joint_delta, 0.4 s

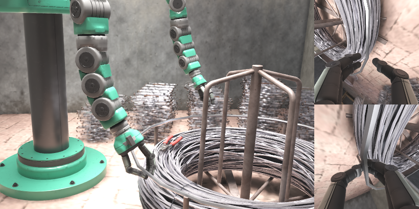R joints 17 36 3 17 -33 -10 -36, 672 -386 306, 55 3 -84, 57 72 40, 0, tips 0 -9 145, 12 0 142, -12 7 146. L joints 14 34 4 17 -57 -10 -16, 709 328 367, 53 -21 -82, -46 75 -48, 25, tips 0 22 146, 12 -20 147, -12 -20 147. Camera 1024 -1245 771, -34 91 -25, 93 36 2

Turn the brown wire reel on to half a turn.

R541502479481444523508500t500522486i500493496m500484491 L402519530477566516392499t500500500i500501500m500501500
